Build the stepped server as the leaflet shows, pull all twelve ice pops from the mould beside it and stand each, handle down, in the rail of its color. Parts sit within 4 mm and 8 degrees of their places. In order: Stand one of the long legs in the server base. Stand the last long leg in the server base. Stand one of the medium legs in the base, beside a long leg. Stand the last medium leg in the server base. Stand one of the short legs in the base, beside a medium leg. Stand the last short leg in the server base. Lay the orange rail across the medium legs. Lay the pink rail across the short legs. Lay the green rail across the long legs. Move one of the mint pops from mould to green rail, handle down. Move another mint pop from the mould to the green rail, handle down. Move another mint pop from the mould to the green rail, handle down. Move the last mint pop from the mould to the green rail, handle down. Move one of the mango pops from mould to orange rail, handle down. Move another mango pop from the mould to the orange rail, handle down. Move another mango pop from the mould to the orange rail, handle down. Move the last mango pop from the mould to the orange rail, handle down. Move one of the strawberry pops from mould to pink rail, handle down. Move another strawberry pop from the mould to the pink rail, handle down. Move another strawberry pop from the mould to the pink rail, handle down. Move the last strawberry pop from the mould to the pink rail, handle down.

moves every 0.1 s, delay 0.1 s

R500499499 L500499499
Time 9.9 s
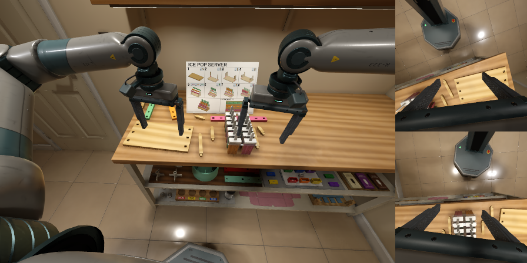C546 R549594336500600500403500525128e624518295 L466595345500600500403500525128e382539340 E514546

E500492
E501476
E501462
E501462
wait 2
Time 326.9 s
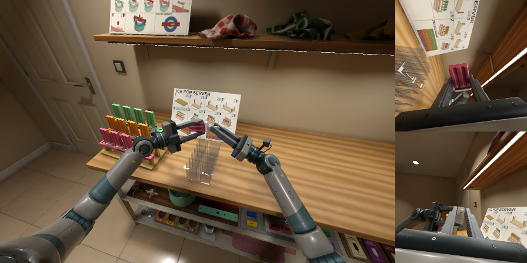C536 R514591383421465550547517587025e590640272 L503597391587500549485405527046e394635302 E514537

R522493488 L475508501507501506500
R515494491 L471512492514503512500
L468514483520505518500
L465516476525506523500
L462516474527506527500
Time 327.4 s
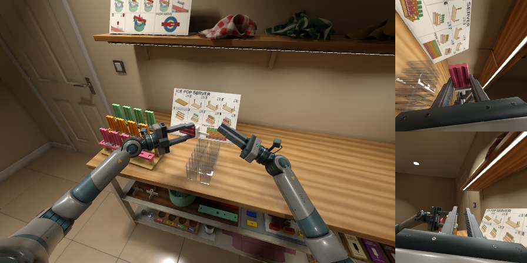C536 R521589380421465550547517587025e596639268 L492602389589505546501400510046e381628299 E514537

L458516476526505530500
L453514480525503532500
L447512486522500534500
L443510491520498535500
L441506498519495536500
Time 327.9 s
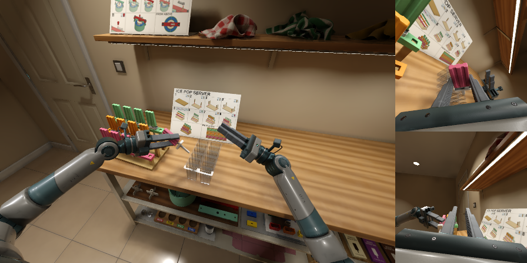C536 R521589380421465550547517587025e596639268 L472609381583528548544414473046e360612291 E514537

L441504503518494536500
L441500508517493536500
L441497512517493536500
L442495515517493536500
L444495516516493535500e490471499
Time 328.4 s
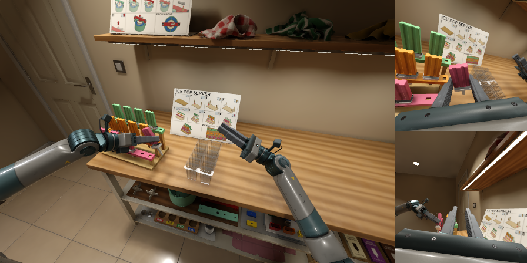C536 R521589380421465550547517587025e596639269 L446610384557551565582459461046e346590285 E514537

L451497515514494531500e494480500
L461502511511495525500e497489500
L476510506507496515500e500503498
L489514502
L497511500501499502500
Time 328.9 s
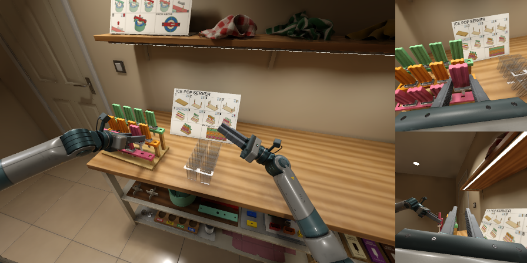C536 R521589380421465550547517587025e596639269 L429611390531555578593499464046e342582284 E514537

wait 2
L501499498
hold
L501500498
L501502498
L502505497
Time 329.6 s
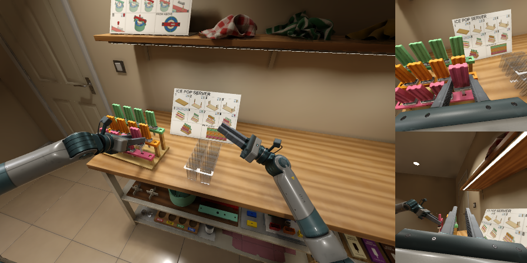C536 R521589380421465550547517587025e596639269 L428614390530555578593500464046e343584283 E514537

L501507497
L501507498
hold
L501501499
hold
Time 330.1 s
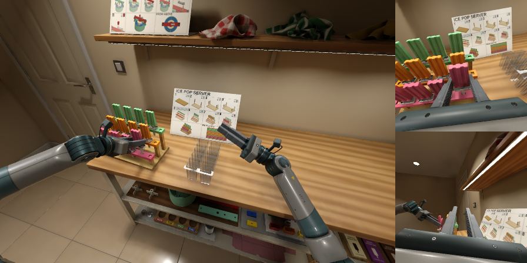C536 R521589380421465550547517587025e596639269 L428617390530555578593500464046e343586283 E514537

hold
hold
L500505498
L501512498
L501522498500501499500
L501527498
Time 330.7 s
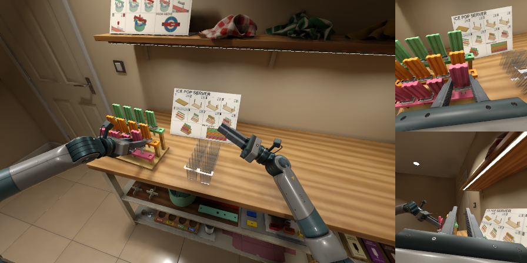C536 R521589380421465550547517587025e596639269 L428619390530555578593500464046e344588282 E514537

L500525499
L500519499
L501509499e503506500
hold
hold
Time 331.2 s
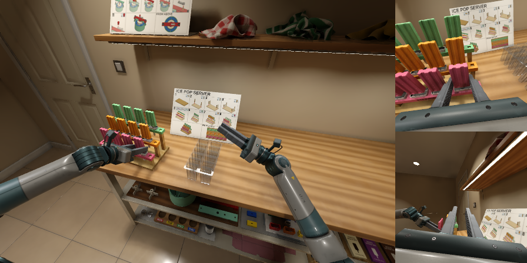C536 R521589380421465550547517587025e596639269 L429628390531554578593499463046e345594280 E514537

hold
R501499499500500500540 L500499498500500500514
R501499499500500500540 L500498497
R501499499500500500540
R501499498500500500540 L500497496
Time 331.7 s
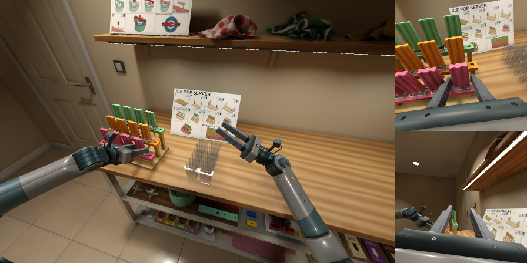C536 R521589380421465550547517587066e596639269 L428629390531554578593499463060e345594280 E514537

R501499498500500500533 L499494493
L496489488
L491481481e488476489
L486474475e487479479
L481468474499500500500e490491471
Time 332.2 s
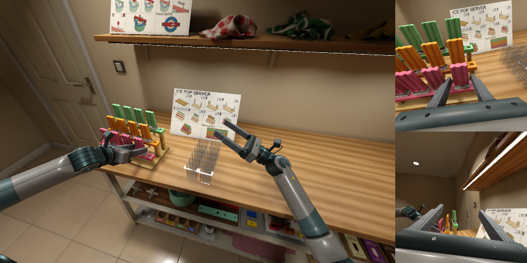C536 R521589380421465550547517587110e596639268 L427626387531554578593499463060e343589277 E514537

L474464477e496509465
L469461481500500500540e501521464
L464458483500500500540e502521467
L461455483500499501530e500512471
L465459485e499504478
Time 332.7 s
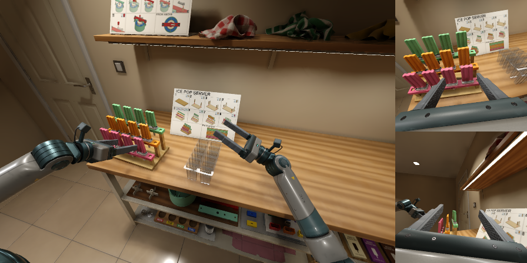C536 R521589380421465550547517587110e596639269 L416611378532555577593499463100e340591263 E514537

L474469488e499500486
L485481493501500500500e500501492
hold
hold
hold
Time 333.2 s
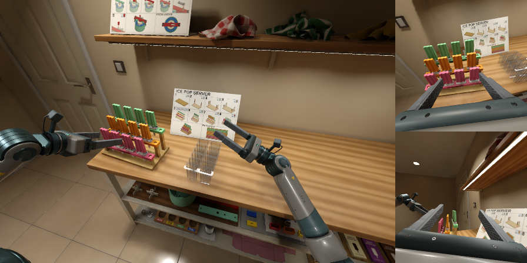C536 R521589380421465550547517587110e596639269 L405599374531555578593499463111e340593256 E514537

hold
L500499499500500500500
hold
hold
L501498498
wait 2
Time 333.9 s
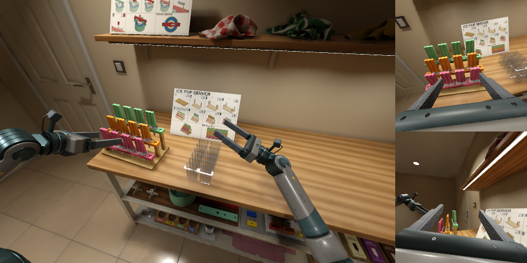C536 R521589380421465550547517586110e596639269 L405599374531555578593499464111e340593256 E514537

hold
L501499499
hold
hold
hold
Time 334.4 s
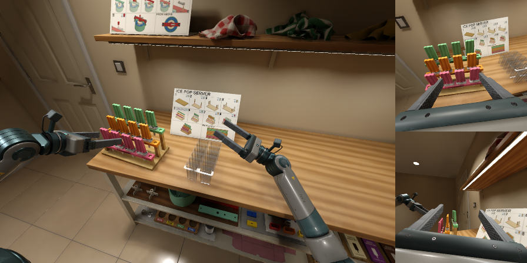C536 R521589380421465550547517586110e596639269 L405599374531555578593499464111e340593256 E514537

hold
hold
hold
hold
hold
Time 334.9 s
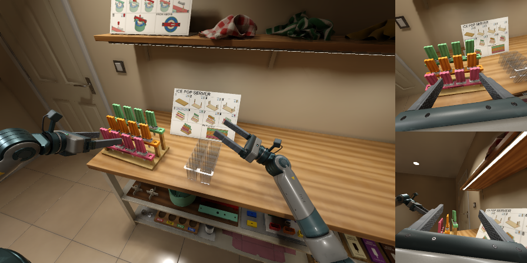C536 R521589380421465550547517586110e596639269 L405599374531555578593499464111e340593256 E514537

done
